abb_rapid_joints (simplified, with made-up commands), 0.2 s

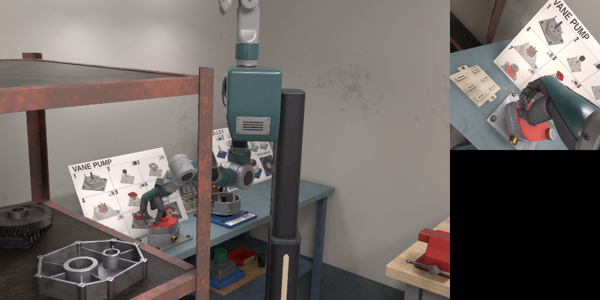R joints -3 8 -50 117 -34 -100 70, 347 5 92, 0 -1 -100, 88 -47 1, 16, tips 14 32 124, 24 64 125, 6 61 125, -10 43 56, -22 41 51. Torso joints 898. Base. Camera 138 1567 706, -2 -97 -23, -100 1 3
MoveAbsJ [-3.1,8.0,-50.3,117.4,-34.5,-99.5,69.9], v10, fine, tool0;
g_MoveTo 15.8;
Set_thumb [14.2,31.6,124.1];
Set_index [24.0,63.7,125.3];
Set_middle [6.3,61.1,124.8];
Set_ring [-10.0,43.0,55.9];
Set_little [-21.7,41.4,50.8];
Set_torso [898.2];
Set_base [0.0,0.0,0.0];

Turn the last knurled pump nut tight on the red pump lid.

MoveAbsJ [-3.3,6.8,-49.9,116.8,-36.1,-100.3,71.3], v30, fine, tool0;
g_MoveTo 1.8;
Set_thumb [15.2,35.5,123.1];
Set_index [24.0,61.7,124.3];
Set_middle [6.3,59.1,123.8];
Set_ring [-10.1,43.3,55.7];
Set_little [-21.1,40.6,51.3];
Set_base [0.1,0.0,0.0];
